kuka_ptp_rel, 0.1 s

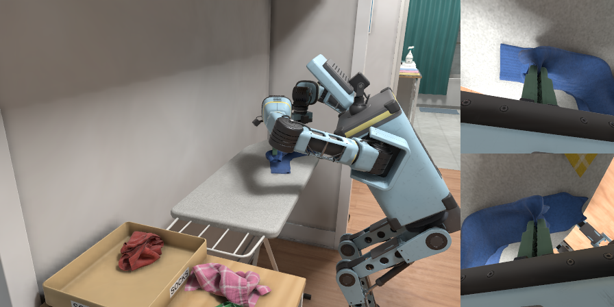R joints 147 41 -88 122 -67 94 -54, 401 -148 954, -1 1 -100, -69 -72 0, 3. L joints 142 28 -88 105 108 -96 89, 470 90 952, 1 -1 -100, 20 -98 1, 3. Torso joints 287. Base. Camera 168 1583 1466, 30 -90 -33, -95 -32 -1

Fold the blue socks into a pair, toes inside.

R: PTP_REL {A1 -0.36, A2 0.50, A3 -0.14, A4 1.83, A5 -0.37, A6 -0.66, A7 1.16}
R: GRIP(2.1)
L: PTP_REL {A1 0.08, A2 0.62, A3 -0.74, A4 1.97, A5 -0.06, A6 1.07, A7 1.09}
L: GRIP(0.0)
